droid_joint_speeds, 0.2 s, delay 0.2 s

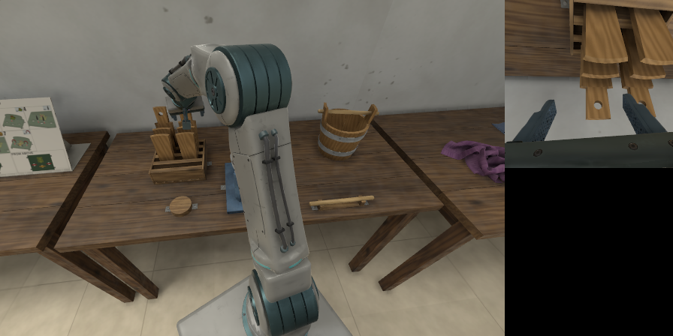R joints 14 23 16 94 -30 29 35, 705 -48 260, 61 -15 -78, 24 97 0, 87. Torso joints 464. Base. Camera -7 108 678, 60 -36 -71, -52 -85 0

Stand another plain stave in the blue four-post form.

[-0.20, 0.22, -0.17, -0.14, -0.15, 0.02, 0.36, 0.21, 0.000, 0.000, 0.000, 0.00]
